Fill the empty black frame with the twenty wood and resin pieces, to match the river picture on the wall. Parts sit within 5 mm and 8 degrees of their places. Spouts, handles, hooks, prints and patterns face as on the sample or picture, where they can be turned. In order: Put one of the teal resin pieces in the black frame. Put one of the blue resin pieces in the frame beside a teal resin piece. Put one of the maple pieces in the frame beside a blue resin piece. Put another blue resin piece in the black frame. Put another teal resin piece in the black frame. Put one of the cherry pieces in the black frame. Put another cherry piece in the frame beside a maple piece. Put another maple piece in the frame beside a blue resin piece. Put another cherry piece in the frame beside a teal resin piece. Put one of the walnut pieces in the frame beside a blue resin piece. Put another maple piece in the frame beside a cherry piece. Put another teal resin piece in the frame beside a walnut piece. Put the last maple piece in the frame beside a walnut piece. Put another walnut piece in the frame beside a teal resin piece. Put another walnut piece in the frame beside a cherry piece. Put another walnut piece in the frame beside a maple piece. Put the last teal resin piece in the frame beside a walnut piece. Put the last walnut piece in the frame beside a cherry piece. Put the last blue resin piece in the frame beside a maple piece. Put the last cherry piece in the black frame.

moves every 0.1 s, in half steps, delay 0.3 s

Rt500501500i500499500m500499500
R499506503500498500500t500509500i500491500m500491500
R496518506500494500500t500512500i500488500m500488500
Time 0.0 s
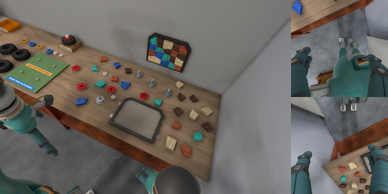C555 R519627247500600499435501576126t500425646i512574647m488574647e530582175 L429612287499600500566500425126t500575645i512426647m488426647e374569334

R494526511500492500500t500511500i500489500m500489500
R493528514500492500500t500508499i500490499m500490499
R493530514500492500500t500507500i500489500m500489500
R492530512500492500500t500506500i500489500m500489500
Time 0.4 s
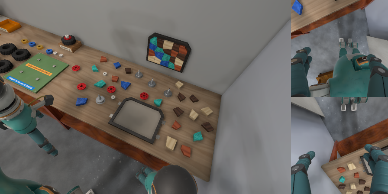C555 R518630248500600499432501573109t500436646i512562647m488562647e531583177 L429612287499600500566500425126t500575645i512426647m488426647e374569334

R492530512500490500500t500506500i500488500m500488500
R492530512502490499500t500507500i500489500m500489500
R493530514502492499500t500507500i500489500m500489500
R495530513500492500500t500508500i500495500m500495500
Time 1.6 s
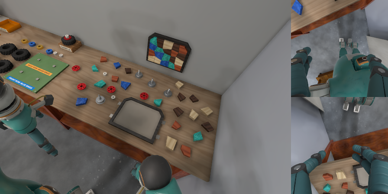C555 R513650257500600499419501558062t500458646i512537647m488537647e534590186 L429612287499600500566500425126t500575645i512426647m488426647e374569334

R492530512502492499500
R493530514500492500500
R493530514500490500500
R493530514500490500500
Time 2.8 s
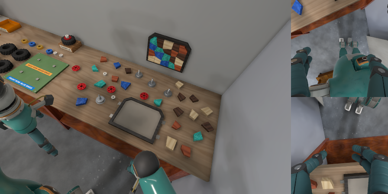C555 R510665263500600500411500545058t500462645i512537646m488537646e535598194 L429612287499600500566500425126t500575645i512426647m488426647e374569334

B522509532
R503502507498500501500 B532513547
B539516558
B544519566
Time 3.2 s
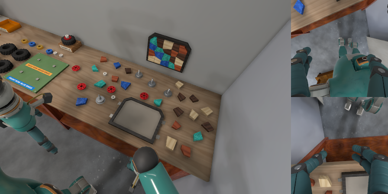C555 R509664271500600501409500541058t500462645i512537646m488537646e538598204 L427612291499600500569501428126t500575645i512426647m488426647e370569337

B546520569
B545520568
B541518563
B536515555
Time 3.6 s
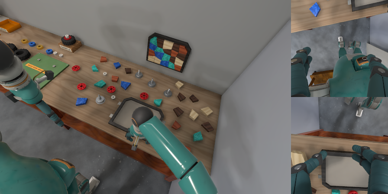C555 R504665309500600500403500522058t500462645i512537646m488537646e546598248 L421612313499600500582500443126t500575645i512426647m488426647e356569346

B528512543
B518508528
B508503512
hold
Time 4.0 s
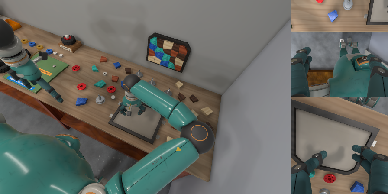C555 R494665341500600500400500506058t500462645i512537646m488537646e545598287 L411613331499600499590500457126t500575645i512426647m488426647e341569351

hold
R501500497
hold
hold
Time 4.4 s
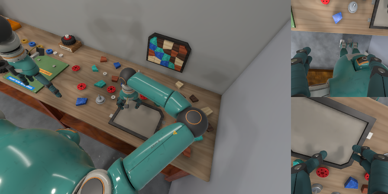C555 R492664344500600500400500504058t500462645i512537646m488537646e544598292 L409612332499600500591500459126t500575645i512426647m488426647e339569352

hold
hold
R515500494
R534500488
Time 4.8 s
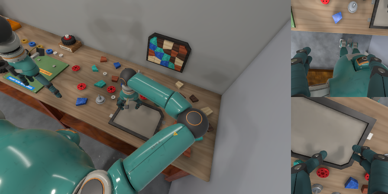C555 R492665344500600500400500504058t500462645i512537646m488537646e544598291 L409612332499600499591500459126t500575645i512426647m488426647e339569352

R559500480
R577500472
R592500466
R598500465e533496419
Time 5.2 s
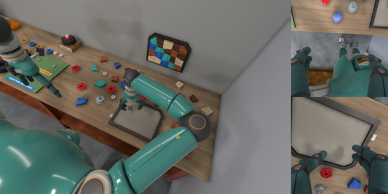C555 R499665341500600500400500504058t500462645i512537646m488537646e548598286 L409612332499600499591500459126t500575645i512426647m488426647e339569352

R603500466e527494419
R602500464
R601502462
R600500465
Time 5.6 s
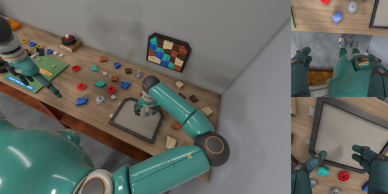C555 R520664334500600500400500503058t500462645i512537646m488537646e555598268 L409612332500600499591500459126t500575645i512426647m488426647e339569352

R600498465
R602498464
R602500464
R600500465
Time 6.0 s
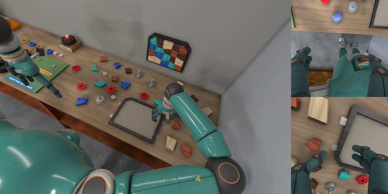C555 R542665325499600500400499504058t500462645i512537646m488537646e558599253 L409612332499600499591500459126t500575645i512426647m488426647e339569352

R600500465501502497500
R600500465
R598500465e497496477
R591504468e497494488
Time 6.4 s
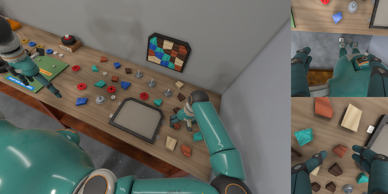C555 R564664317500600500400500504058t500462645i512537646m488537646e559599243 L409612332499600499591500459126t500575645i512426647m488426647e339569352

R573514474e500502496
R552524480
R527528491
R508526499
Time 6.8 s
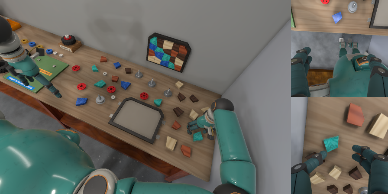C555 R583666310500600500400500504058t500462645i512537646m488537646e558599240 L409612332499600499591500459126t500575645i512426647m488426647e339569352

R500516500
hold
hold
R497510499500498500500
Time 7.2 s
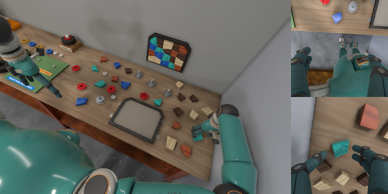C555 R587671308500600500400500504058t500462645i512537646m488537646e559600240 L409612332499600499591500459126t500575645i512426647m488426647e339569352

R493522499t500502500i500497500m500497500
R495530498t500504500
R498530501t500502500
R500526500t500504500i500497500m500497500
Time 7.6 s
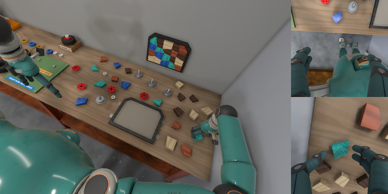C555 R586673308500600500400500504058t500462645i512537646m488537646e559601240 L409612332499600499591500459126t500575645i512426647m488426647e339569352

R500518500i500497500m500497500
R500510500t500505500i500495500m500495500
R500504500t500505500i500495500m500495500
R501502502t500505500i500495500m500495500
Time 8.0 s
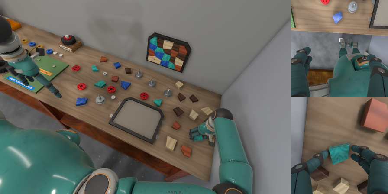C555 R586679308500600500400500503051t500466645i512534646m488534646e559602241 L409612332499600499591500459126t500575645i512426647m488426647e339569352

Rt500499500i500501500m500495500
Rt500499500m500495500
Rt500503500i500498500m500499500
Rt500509498i500494499m500497499
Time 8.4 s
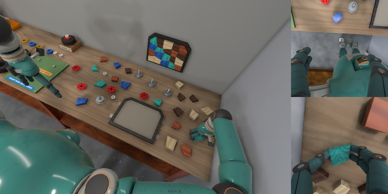C555 R586679308500600500400500503044t500469646i512531647m488529647e559602241 L409612332499600499591500459126t500575645i512426647m488426647e339569352

Rt500514497i500491498m500494498
R500498500i500491498m500493498 L501502502t500496500i500504500m500504500
R500486500m500492498 L503512507500506500500t500488500i500512500m500512500
R498470501500504500500i500490498 L504526514500514500500t500488500i500512500m500512500
R489448500500522500500 L506534519500518500500t500490500i500511500m500511500
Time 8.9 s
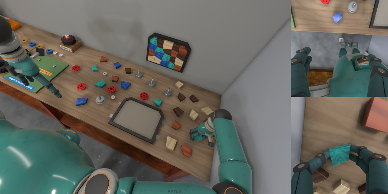C555 R586679308500600500400500503042t500470645i512531646m488528646e559602241 L409613332499600499591500459126t500574646i512427647m488427647e339569352

R477434501501542502500 L507538523500520500500t500493500i500511500m500511500
R446436505501560502500 L507538523502520499500t500494500i500511500m500511500
R417450509500570500500 L507538523502520499500t500494500i500511500m500511500
R398468510498574501500 L507538523500520500500t500494500i500511500m500511500
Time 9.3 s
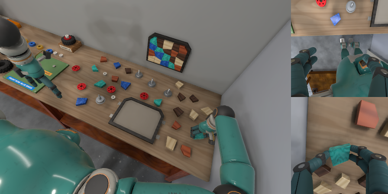C555 R583669308500600500402500520042t500470645i512531646m488528646e558600239 L411619336499600499585500448102t500561646i512441647m488441647e340573355

R392486511499576503500 L507540523500520500500t500493500i500511500m500511500
R390498512499576503500 L509540522500520500500t500492500i500511500m500511500e500514511
R390500512501576502500 L509538520502520499500t500491500i500510500m500510500
R390500512501576502500e500492526 L507536521502522499500t500491500i500505500m500505500
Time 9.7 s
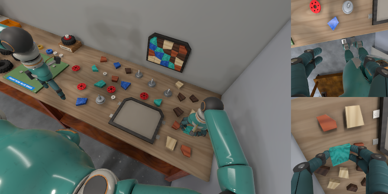C555 R563662311501600500426500567042t500470645i512531646m488528646e558597237 L412628341499600500577500436082t500554646i512454647m488454647e341577358

R390502512499576503500e500492537 L507538523500522500500t500491500i500504500m500504500
R391500513499576503500e501496545 L507538523500520500500t500492500
R390502512499576503500e499494555 L507540523500520500500t500501499i500503499m500503499
R394502512501574502500 L509538522501520497500t500497499i500505499m500505499
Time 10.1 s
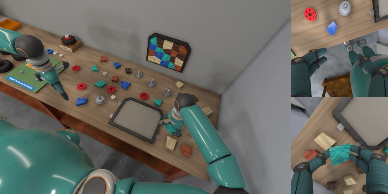C555 R539662314501600500473500596042t500470645i512531646m488528646e558596242 L414636346499600500565501424063t500544646i512463647m488463647e341580360

R400512509501570502500 L507538523501520497500t500499500i500501500m500501500
R421526509501562502500 L507538523500520500500t500493500i500503500m500503500
R447538507501550502500 L507538523500520500500t500497500i500498500m500498500
R473538503499534503500 L509538522502520499500i500498500m500498500
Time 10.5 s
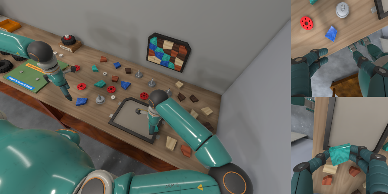C555 R516663316501600500527500596042t500470645i512531646m488528646e557595256 L416645350500600500553500415056t500540645i512467646m488467646e342585363

R491528499499518503500 L509538520502520499500
R500516500501508502500 L509538520500520500500
L507538521500520500500
R500500500 L507540521502520499500e506514508
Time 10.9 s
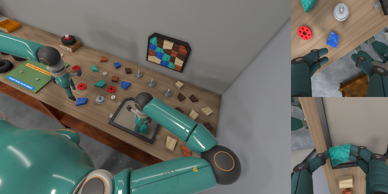C555 R508670317500600500551500586042t500470645i512531646m488528646e557597263 L417653355500600500539500408054t500537645i512465646m488465646e344590366

L506540519502520499500
L507540517500520500500
L505540513500518500500
L503538507500514500500
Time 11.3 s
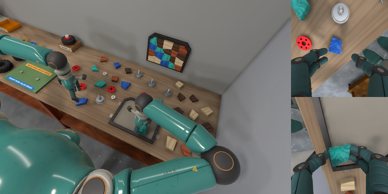C555 R508671317500600500552500585042t500470645i512531646m488528646e557598263 L419662360500600500524500403055t500537645i512465646m488465646e346594368

L501528502
L499516498500502500500
hold
L500500500
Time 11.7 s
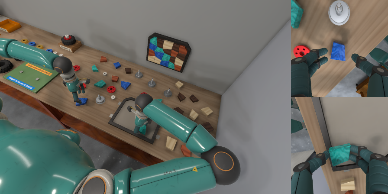C555 R508671317500600500552500585042t500470645i512531646m488528646e557598263 L419670362500600500515500401055t500537645i512465646m488465646e347598370

hold
R500502500 L498500501
R498508501 L493508503
R498516501e497498508 L485520506499500498500t500497500i500503500m500503500
R499520503 L487528505
R499518503 L493532503
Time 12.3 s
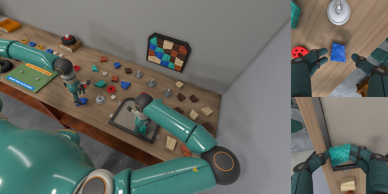C555 R508671317500600500552500585042t500470645i512531646m488528646e557598263 L419671362500600500514500401055t500537645i512465646m488465646e346599369

R500518500 L498530501t500496500i500503500m500503500
R502514499 L500520500i500503500m500503500
L500512500t500495500i500505500m500505500
Lt500495500i500505500m500505500
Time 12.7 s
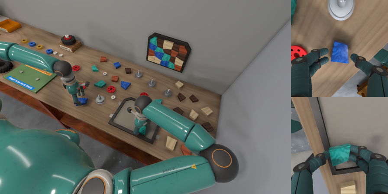C555 R508675318500600500552500585042t500470645i512531646m488528646e557599264 L417677362500600500514500401050t500534645i512467646m488467646e345602370

L503502501t500495500i500505500m500505500
R500500500 Lt500500499i500505500m500500501
Lt500501500i500505500m500499500
Li500501500
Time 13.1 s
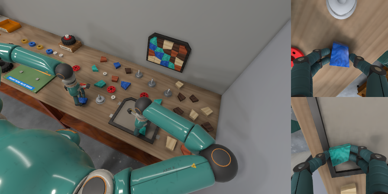C555 R508677318500600500552500585042t500470645i512531646m488528646e557599264 L417679362500600500514500401041t500530646i512472646m488471647e345602370

Lt500494499i500502499m500504499
Lt500489498i500504499m500508499
Rt500508498i500493499m500494499 L500498500t500486497i500507498m500510498
Rt500503500i500498500m500498500 L500486500t500489497
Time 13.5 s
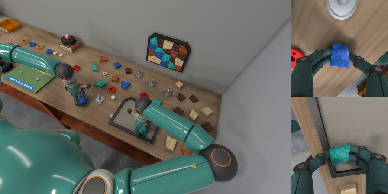C555 R508677318500600500552500585042t500470645i512531646m488528646e557599264 L417679363500600500514500401039t500530645i512474646m488471647e345602370

R500502500t500499500i500501500m500501500 L502472499500496500500t500489497i500509498m500510498
R500500500t500498500i500502500m500502500 L505454496500480500500
R500498500t500497500i500503500m500503500 L514440492500460500500e511468495
R500486500t500496500i500504500m500504500 L537438480500440500500e534464503
R503470501500498500500t500496500m500504500 L562446467498428501500e566466512
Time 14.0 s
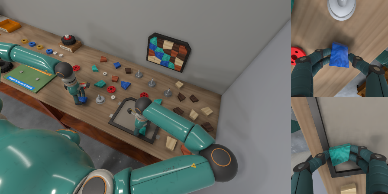C555 R508677318500600500552500585044t500469646i512532647m488529647e557599264 L417675362500600500517500402037t500528645i512475646m488471647e345600369

R517452504500486500500t500496500m500505500 L578464459498424501500e587474516
R535442511500470500500 L588482457498422501500e599476513
R563456521500458500500 L589494454499422498500
R591476531500450500500 L589498454499422498500
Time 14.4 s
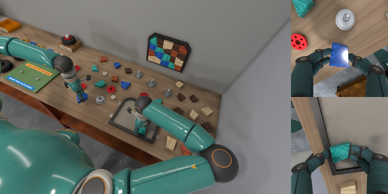C555 R509672318500600500551500586052t500465646i512535647m488533647e557597262 L427663357500600500559500420037t500528645i512475646m488472647e358593371

R605492534499448498500 L589500454499422498500
R606498536501446497500 L589500454498422501500
R606500536502446499500 L587500455498422501500e600480475
R606500536502446499500 L587500455499420498500
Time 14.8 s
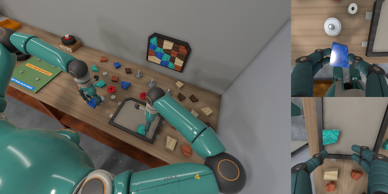C555 R525664323500600500520500598055t500463646i512536647m488536647e557597256 L447662347500600500594500466037t500528645i512475646m488472647e380589371

R604500537501446497500 L590500456499420498500
R603502535501446497500 L587500455500422500500
R606500536501446497500 L587500455500422500500
R605500534501446497500 L587500455499424498500
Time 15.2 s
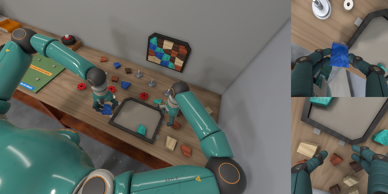C555 R548664330499600500481500598055t500463646i512536647m488536647e558599258 L466662337500600500597500524037t500528645i512475646m488472647e402586364

R602500535501446497500e492512547 L586506457499426498500
R596502533501450497500e489514557 L577514461499430498500
R580512529501456497500e488520553 L557528472499440498500
R559524523502464499500e487520547 L538536482499452498500
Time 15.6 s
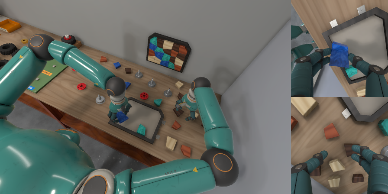C555 R571664337500600500444500583055t500463646i512536647m488536647e557603266 L485662328500600501568500573037t500528645i512475646m488472647e421586353

R531528513501478497500e494518526 L518536490500468500500
R510526504499490498500 L506526498500482500500
R502516499 L500514500
R500504500
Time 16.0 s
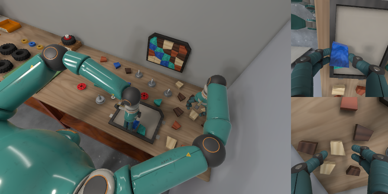C555 R587668343499600500422499563055t500463646i512536647m488536647e555607276 L497668322500600500533500594037t500528645i512475646m488472647e430589346

hold
hold
R502512499502500499500 L499506507
R503524501t500501500 L498512512
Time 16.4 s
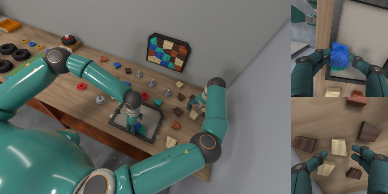C555 R587670343500600500421500561056t500463646i512536647m488536647e555608276 L497671322500600501528500596037t500528645i512475646m488472647e430590346

R503530501t500504500i500497500m500497500 L499518509500498500500
R501530502t500502500 L500522504
R500526500t500504499i500496499 L500520500
R500520500t500503500i500497500m500497500 L500516500
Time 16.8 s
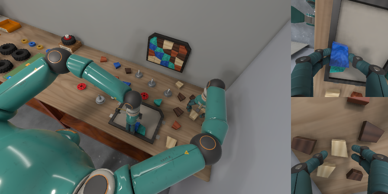C555 R587674343500600500421500561055t500464646i512536647m488536647e555610276 L497673323500600500528500596037t500528645i512475646m488472647e430592347

Rt500505500i500495500m500495500
R500506500t500505500m500495500
Rt500505500i500495500m500495500
Rt500500501i500495500m500499500
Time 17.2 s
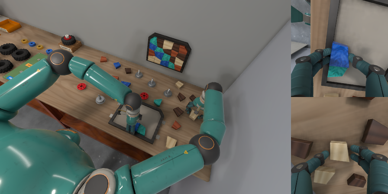C555 R588679343500600500421500561048t500468645i512532646m488533647e555612276 L497677324500600501527500596037t500528645i512475646m488472647e431594347

R501500502t500499500i500495500
Rt500501500i500500501 L500500500
Rt500507498i500499499m500496499
Rt500511497i500496498m500493498
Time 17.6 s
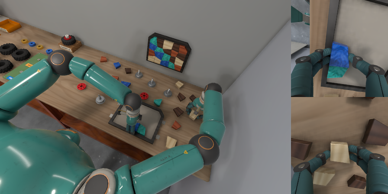C555 R588679343500600501421500561042t500470646i512527647m488530647e555612276 L497677324500600501527500596037t500528645i512475646m488472647e431593347

R500498500t500513497i500492498m500491498 Lt500492498i500506499m500508498
R500486500i500492498m500490498 L500502500t500497500i500502500m500503500
R499472498 Lt500501500i500499500m500499500
R490450498500508500500 Lt500502500i500498500m500498500
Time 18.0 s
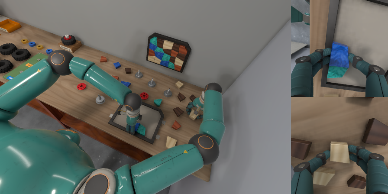C555 R588679343500600500421500561040t500472645i512527646m488530646e555612276 L497677324500600501527500596037t500528645i512475646m488472647e431593347

R477434497500518500500 L500498500t500503500i500496500m500496500
R448434494500524500500e504454472 L499486498m500496500
R420448490500528500500 L498470501t500503500i500495500m500496500
R402468489498530501500 L495452515500490500500t500507500i500491500m500494500
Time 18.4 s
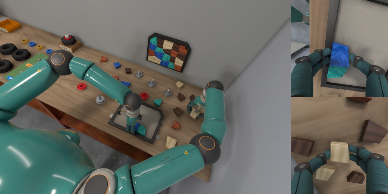C555 R586671343500600501423500564039t500472645i512527646m488529646e556608274 L497677324500600500527500596041t500530646i512473647m488471647e431594347

R395486488498532501500 L491442534500478500500
R393496488501532502500 L480454565500468500500
R391500487501532502500 L469474591500462500500
R391500487499532503500 L466490605500460500500
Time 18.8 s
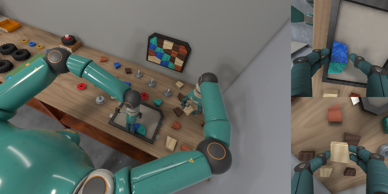C555 R568662341501600500439500579039t500472645i512527646m488529646e556601267 L496669326500600501522499598051t500535646i512467647m488465647e427588348

R391500489499532503500e495486509 L465498608499460498500
R391500489499532503500 L465500608500460500500e456498529
R391500487499530503500 L467500607500460500500
R392500487498530501500 L470498604500462500500
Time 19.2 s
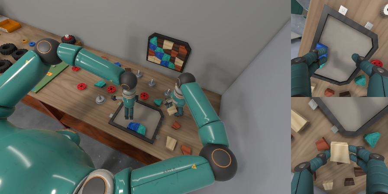C555 R545662339501600501459500591039t500472645i512527646m488529646e556598265 L490664346500600500494500600058t500538646i512463647m488463647e417587356

R392502487498532501500 L468502600500464500500
R393500488501532502500 L471500586500470500500
R393500488501532502500 L477500568500474500500
R392500487499532503500e471486555 L484500550502482499500
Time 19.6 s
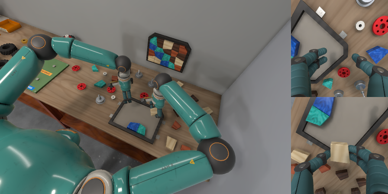C555 R521662336501600500481500598039t500472645i512527646m488529646e554596272 L482664369500600500465500594058t500538646i512463647m488463647e410588362

R392502487499532503500e465484560 L490500532502488499500
R395506488498532501500e460486565 L495500515
R402512489500530500500
R424526490501524502500
